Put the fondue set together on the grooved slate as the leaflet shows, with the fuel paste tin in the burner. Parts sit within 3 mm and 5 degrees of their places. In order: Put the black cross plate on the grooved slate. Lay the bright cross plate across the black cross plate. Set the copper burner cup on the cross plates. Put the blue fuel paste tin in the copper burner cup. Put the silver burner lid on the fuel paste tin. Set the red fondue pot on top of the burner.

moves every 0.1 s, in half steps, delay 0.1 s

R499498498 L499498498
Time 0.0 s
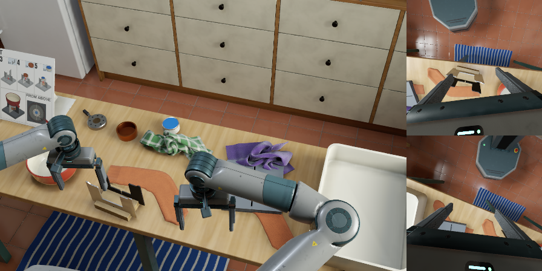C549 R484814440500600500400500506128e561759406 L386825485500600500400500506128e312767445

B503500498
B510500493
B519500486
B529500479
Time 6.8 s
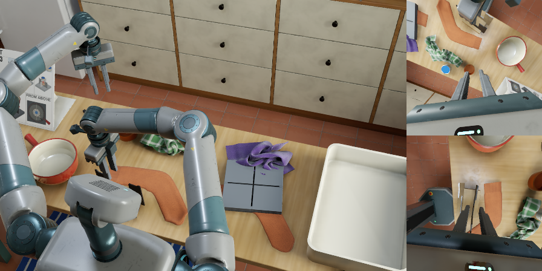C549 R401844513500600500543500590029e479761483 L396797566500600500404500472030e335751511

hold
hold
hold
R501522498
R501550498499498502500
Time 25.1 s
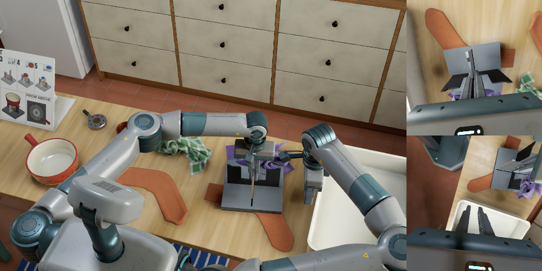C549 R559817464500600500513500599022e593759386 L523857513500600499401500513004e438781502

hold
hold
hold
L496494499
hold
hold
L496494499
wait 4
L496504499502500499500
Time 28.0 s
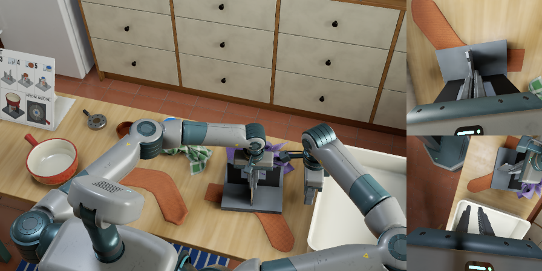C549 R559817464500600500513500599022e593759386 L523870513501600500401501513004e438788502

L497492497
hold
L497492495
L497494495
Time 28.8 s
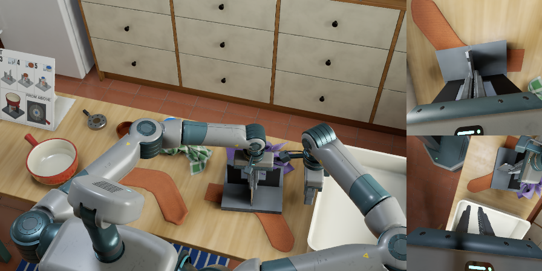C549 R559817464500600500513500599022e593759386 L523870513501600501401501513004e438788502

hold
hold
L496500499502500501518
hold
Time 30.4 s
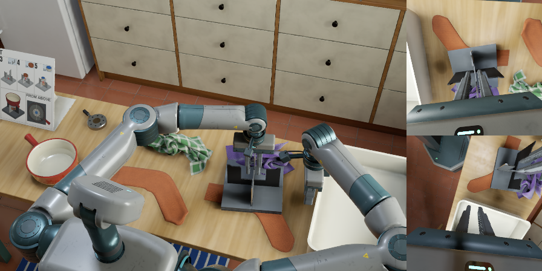C549 R559817464500600500513500599022e593759386 L522844511500600501401500513022e437774503

L466426409
L469454420
L476480439
L485498464
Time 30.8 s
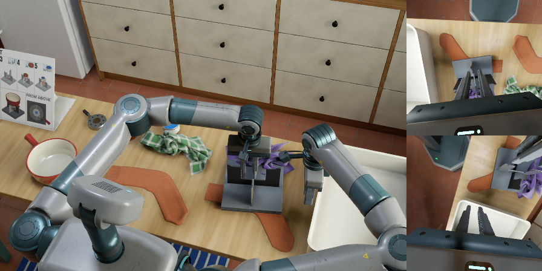C549 R559817464500600501513500599022e593759386 L517832497501600502401500513022e432764505

hold
L496500493
hold
hold
hold
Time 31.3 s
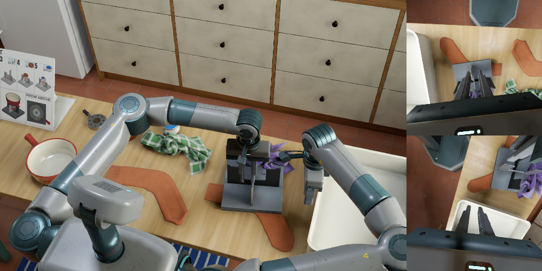C549 R559817464500600500513500599022e593759386 L516833494500600501401500513022e432764505

B503499500
B513497500
B526493500
B535491500
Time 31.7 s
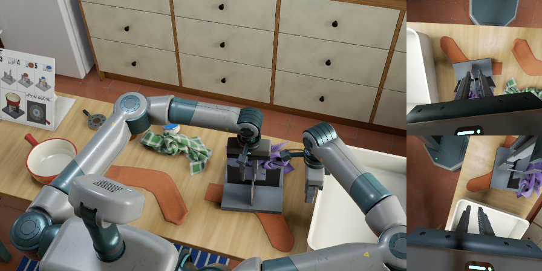C549 R561816466500600501513499599022e594759388 L518832496500600501401500513022e433764507

B538490501
B534491501
B524494500
hold
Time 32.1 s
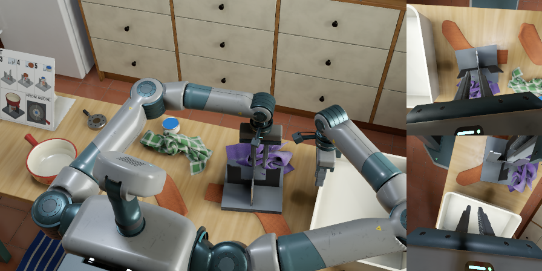C549 R571818482500600500512500599022e603759402 L528834512500600500401500513022e441764520

hold
hold
hold
hold
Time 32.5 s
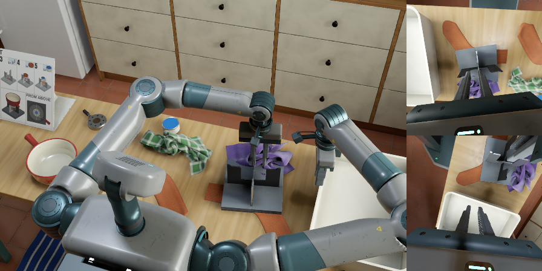C549 R569816480500600501512499599022e604759403 L527832510500600501401500513022e442764523

hold
hold
hold
hold
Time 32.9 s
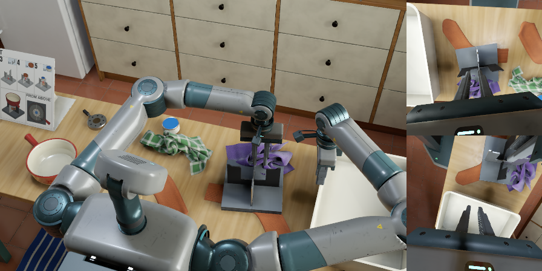C549 R570817482500600500513500599022e604759404 L528833512500600501401500513022e443764522

hold
hold
R513496483 L474502505502496501506
R530490463 L445504511502490501515
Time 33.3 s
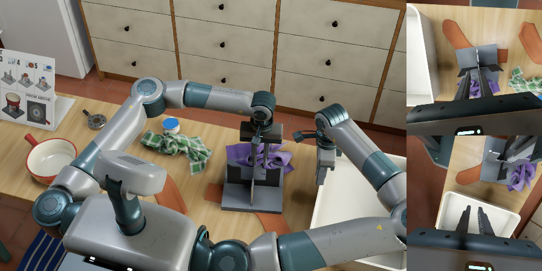C549 R570817481500600500513500599022e604759404 L527833511500600501401500513022e443764522

R551484440 L410506522504486499500
R566482423 L389510530504482499509
R577486416 L378512539504480499500
R576492418498500499500 L374514547504480501508
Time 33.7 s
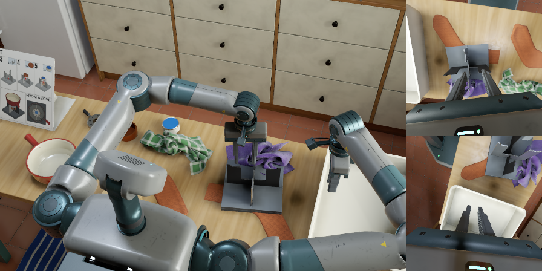C549 R580815472500600501512499599022e605763394 L513834515500600504400500504046e431763528

R559506434 L373514550504480501500
R541514454 L374516555504480501507
R520514475 L374516559504482501500
L378516562504482501507e386502521
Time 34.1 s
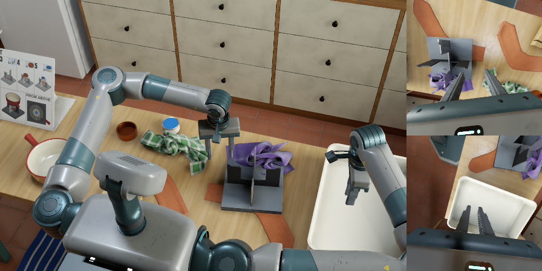C549 R590816461499600501512500599022e605770381 L492837524500600506400501493061e411764536

L379514565505478504500
R499498498 L380514567507474504507
L382514570507472504500
R499498498 L383514572507470504507
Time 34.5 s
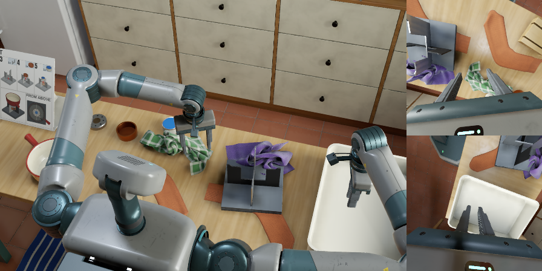C549 R590817461500600500512500599022e605771380 L472840535498600509402500480075e391764539

L384514575507470504500
L384514577507470504506
L385516579507470504500e411508491
L387516580507470504505e416506488
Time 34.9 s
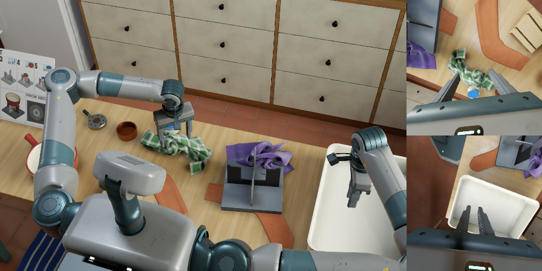C549 R590817461500600500512500599022e605772380 L453843548494599513407499463088e374766538

L389514580507472504500e425506486
L389514582507474504506
L390514583507474504500
L392514585507474504509
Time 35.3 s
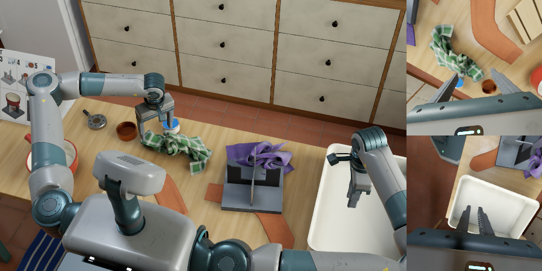C549 R590817461500600500512500599022e605772380 L434845562490598515414499448099e360767536

L395516582509470505500
L397520580511466505500
L402530578509470505500
L410540572505480504500e473520492
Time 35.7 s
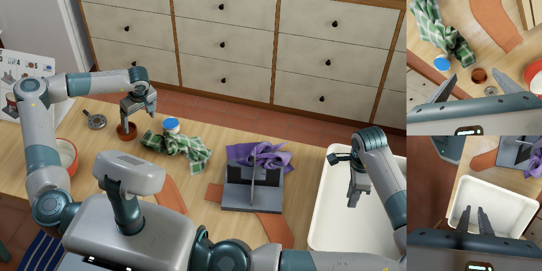C549 R590817461500600500512500599022e605772380 L417849576485597517425500434108e350770533

L430546555503486503500
L452542536
L474530519504494501500
hold
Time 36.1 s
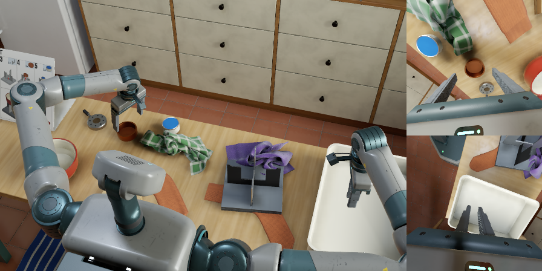C549 R590817461500600500513500599022e605772380 L406856585482597517431499428108e346773532

L496506501
hold
hold
hold
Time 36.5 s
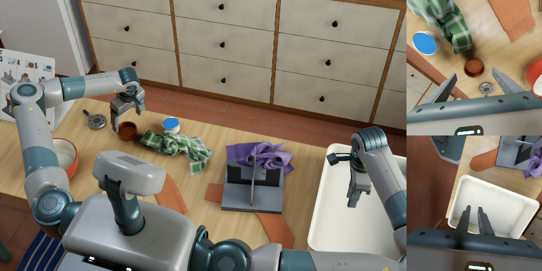C549 R590817461500600500512500599022e605772380 L405858586481597518431500427108e345774532

hold
hold
L501498498
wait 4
L495516503
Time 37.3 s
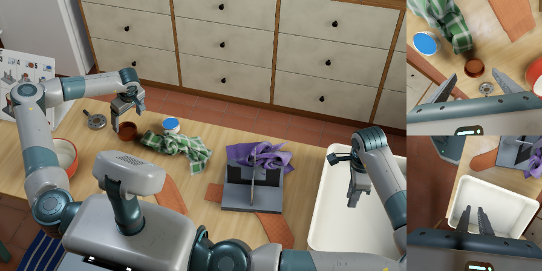C549 R590817461500600500512500599022e605772380 L405858586481597518431500427108e346774532

L490536505
L487560509
L485572510
L485572510
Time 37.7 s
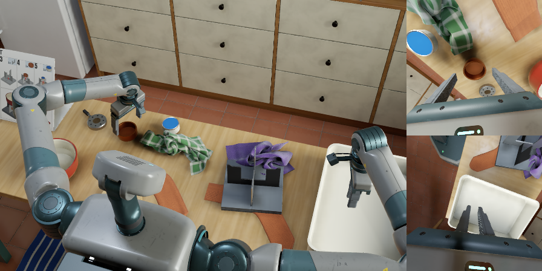C549 R590817461500600500512500599022e605772380 L404864587481597518431500427108e346777532

L485560510
L488546507
L491536504
L493522502
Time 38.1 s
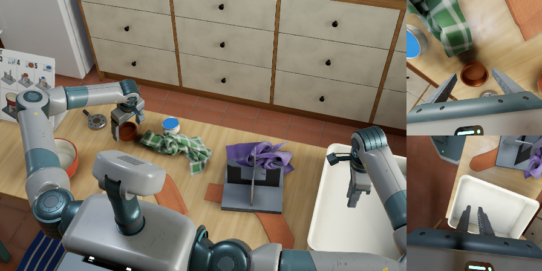C549 R590817461500600500512500599022e605772380 L402875588481597517431500427108e346783533

L496512501
hold
L498500499
hold
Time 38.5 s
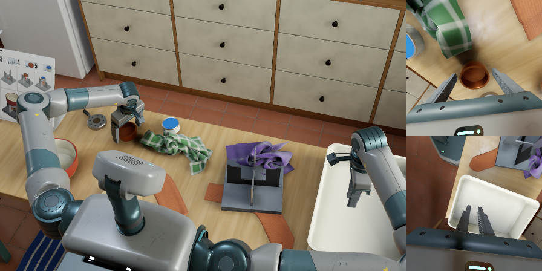C549 R590817461500600500512500599022e605772380 L402877589481597518431500427108e346784533

L498498499500500500460
L499498498500500500460
L499498498500500500460
L499498498500500500490
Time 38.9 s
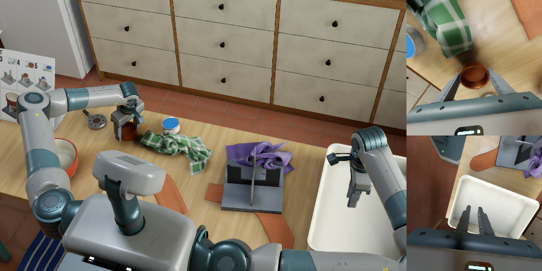C549 R590817461500600500512500599022e605772380 L402877589481597518431500427082e346784533

L498498499500500500490
L498498499500500500490
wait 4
L501472498500504500500
L501444498500510500500
L507406496500522500500
L513382491500530500500e482438491
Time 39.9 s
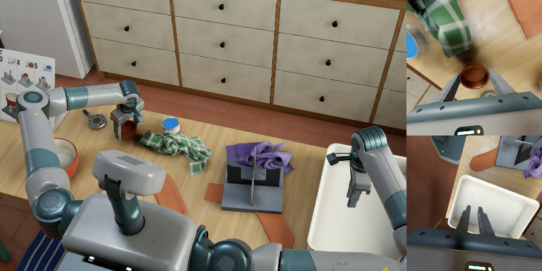C549 R590817461500600500512500599022e605772380 L402874589481597518430500429083e346783533

L530370482500538500500e492434493
L545372474500540500500e498432493
L560386465500542500500
L571402458500544500500
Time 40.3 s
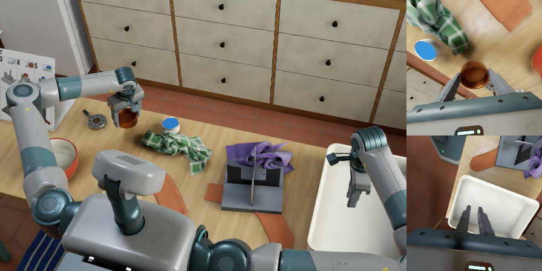C549 R590817461500600500513500599022e605772380 L406854587486597522417500444083e343772531

L580424453500546500500
L588442447498546499500
L601458440498546499500
L611470434498544499500
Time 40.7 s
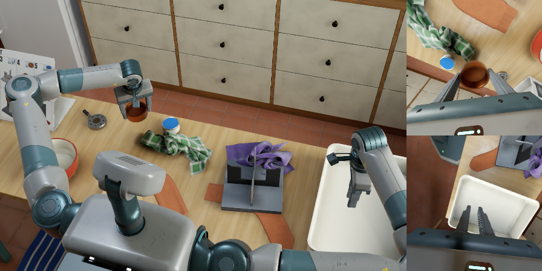C549 R590817461500600500513500599022e605772380 L420839580492596525405500468083e346765531

L618480430500542500500e575484522
L621488427500540500500e581484522
L622492425500540500500e590484520
L622494425500538500500
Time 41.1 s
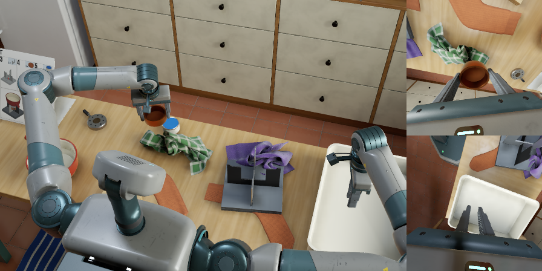C549 R590817461500600500512500599022e605772380 L439836569498597526400500492083e357762535

L622494425501538498500
L622494425501538498500
L619494426499538498500
L619494426498538499500
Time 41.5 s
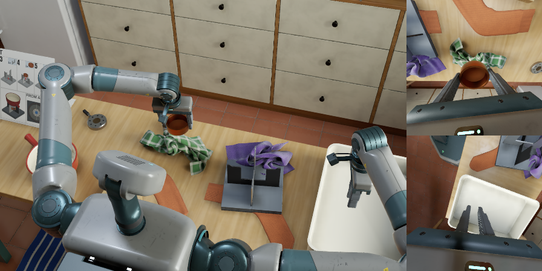C549 R590817461500600500513500599022e605772380 L460835556503597526401499515083e373760537

L622494425498538499500
L622494423501538498500e612496495
L622494425501538498500e611496491
L620492425501538498500e610498486
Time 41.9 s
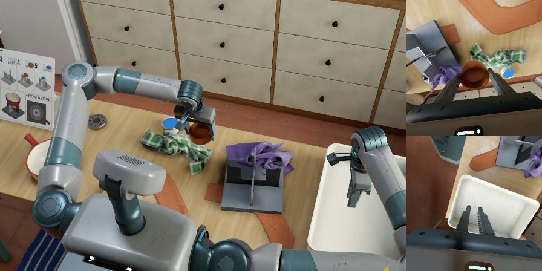C549 R590817461500600500512500599022e605772380 L481835544509597524407499536083e391760538

L620494425501538498500e611504482
L620494425501540498500e609506478
L610498430501542498500
L600502435501544498500
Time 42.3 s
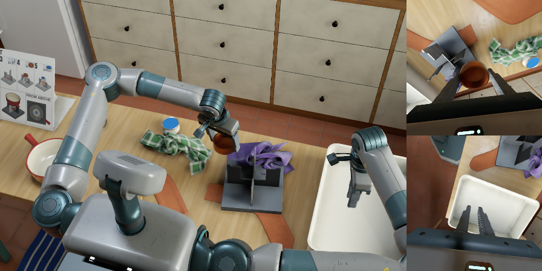C549 R590817461500600500512500599022e605771380 L502834532514597521417500556083e410759535

L593516440501540498500
L587530444501534498500
L564542458501524498500
L537546473500516500500
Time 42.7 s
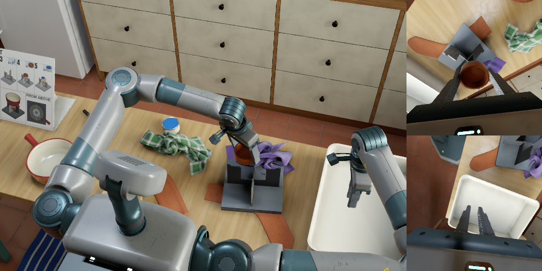C549 R590817461500600500512500599022e605772380 L519836522519597517433500574083e424763531

L514534487
L501520496
L498506499501502498500
hold
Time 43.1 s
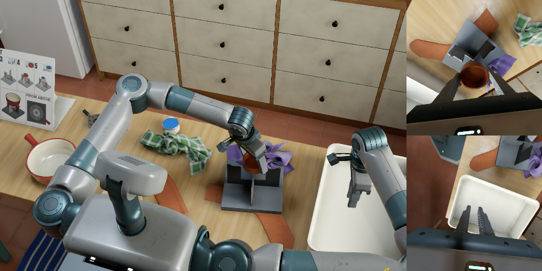C549 R590817461500600500512500599022e605772380 L524843519520597516438500579083e429767530

hold
hold
L494510498
L493522496
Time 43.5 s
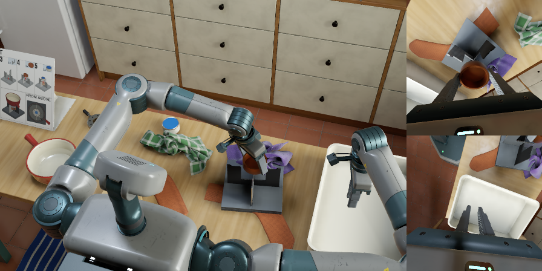C549 R590817461500600500512500599022e605772380 L524844519520597516439500579083e429768530

L493532496
L497536497
L497546497
L498556499
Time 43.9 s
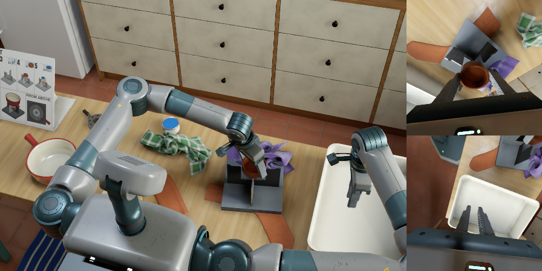C549 R590817461500600500513500599022e605772380 L524849518520597516439500579083e429770531

L496562499
L496560499
L498548499
L497536497
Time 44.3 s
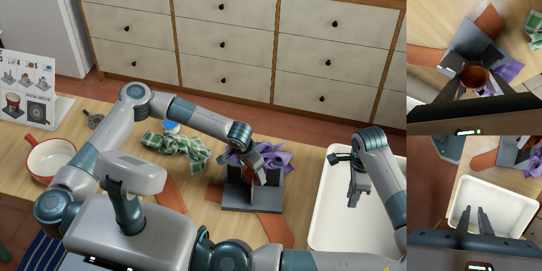C549 R590817461500600500512500599022e605772380 L524860518520597516439500579083e430777531

L499520498
hold
hold
hold
L498502499500500500517
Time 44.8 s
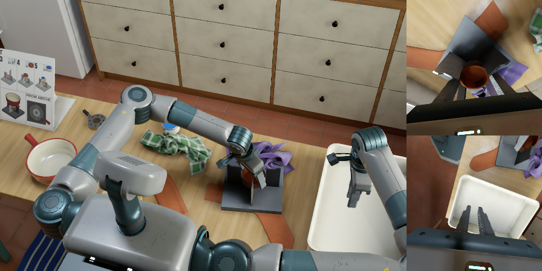C549 R590817461500600500512500599022e605772380 L524863518521597516439500579083e430780531

hold
hold
hold
L493484496
